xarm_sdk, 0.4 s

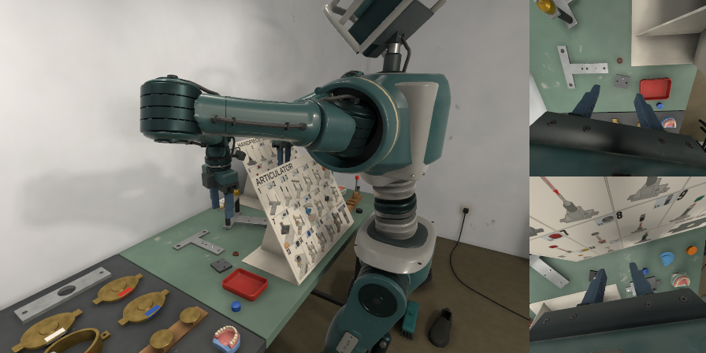R 472 -260 169, 0 -1 -100, -5 -100 1, 41. L 376 229 169, 3 -5 -100, -96 28 -4, 61. Base. Camera -141 768 510, 54 -78 -32, -82 -57 -1
right.set_servo_cartesian([472.1, -260.4, 168.9, 179.4, 0.0, -2.8])
right.set_gripper_position(320)
left.set_servo_cartesian([376.3, 228.9, 169.1, -177.6, -2.5, -106.3])
left.set_gripper_position(474)
base.move(0.0, 0.0, 0.0)

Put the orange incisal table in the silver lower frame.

right.set_servo_cartesian([441.3, -360.7, 137.1, 179.5, 0.4, -8.1])
left.set_servo_cartesian([369.1, 255.4, 70.4, -180.6, -0.1, -104.7])
base.move(-0.1, 0.2, 0.0)
